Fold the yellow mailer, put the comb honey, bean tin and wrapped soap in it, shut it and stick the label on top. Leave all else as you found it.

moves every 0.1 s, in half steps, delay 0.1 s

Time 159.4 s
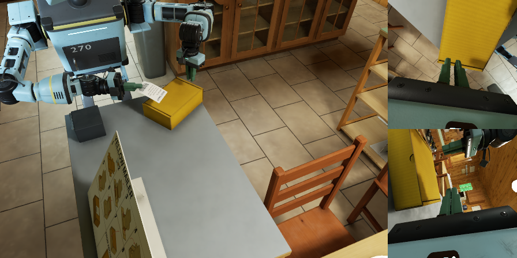C546 R450698502600500492500400500000e320692490 L495703520500600500419500558010e510666594

R592540544500528500500e622534544
R558526529500518500500
R521508511 L500500500
hold
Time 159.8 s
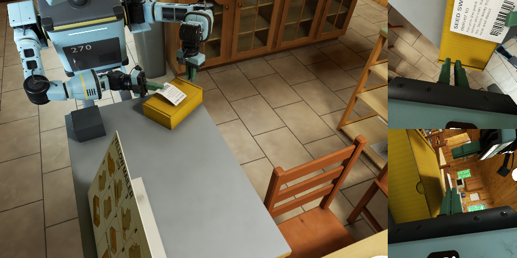C546 R468706510597499474499400500000e343698498 L496703520500600500419500558010e510666594

R500502500 L499500499
R501504501500500503500 L498502494
R503510503 L478508466500500497500
R501516501500500500500 L454516436499500496500
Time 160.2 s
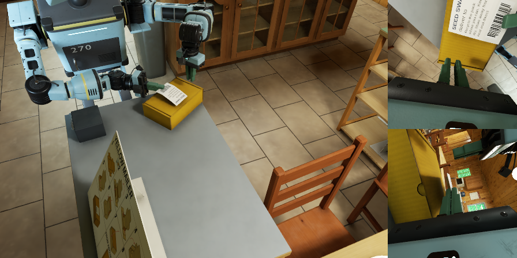C546 R468706510596500474500400500000e343698498 L495703520500600500419500558010e510666593

R499522499 L444526422497500497500
R499518499 L448534426497500497500
R501512501 L464544447e476508452
L479550470
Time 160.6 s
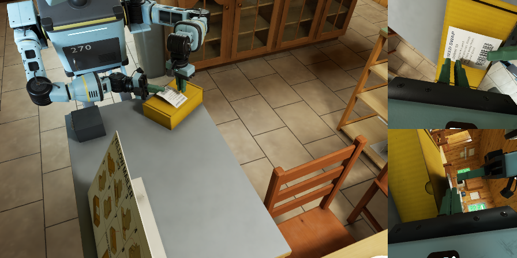C546 R468710510596500473500400500000e343701499 L485708505502600499419502558010e504667579

L492544488
L497536497
L501516499
L500510500
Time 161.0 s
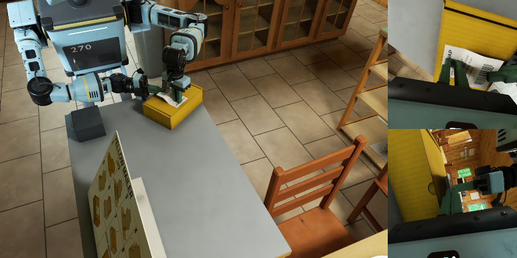C546 R468711510596500473500400500000e343702499 L482717501502600499419503558010e502670575

R500494500
R497490500500500500514
R486488505
R470490508
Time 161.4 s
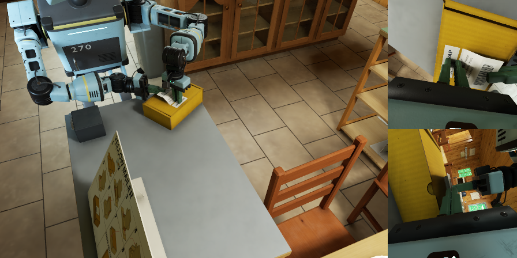C546 R468710510596501473501400500000e343701499 L482717501502600498419503558010e502670575

R451496511
R440492511e453498480 L500506500
R440472486e446478473 L496490504
R446452457500500500536e441458469 L485474510
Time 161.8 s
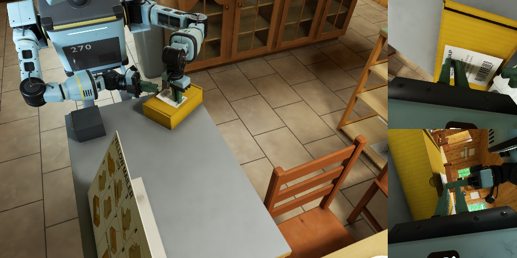C546 R459708513596501473501400500014e336701496 L482717501502600498419503558010e502670575

R448450439e434454473 L467474524
R447460432e432462480 L456494531
R448470426e429470486 L469520522
R452476428e435474490 L490534509
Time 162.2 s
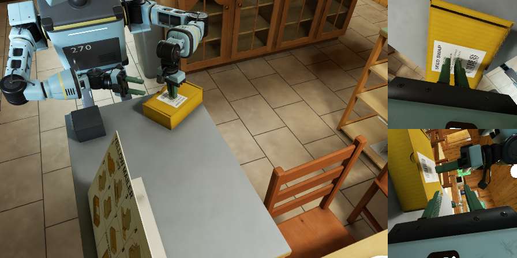C546 R448700503596501473501400500049e322692490 L477713504502600498419503558010e503669577

R472486453e461484495 L500526500
Re489496499 L500508500
R501500499 L496490504
L485472510
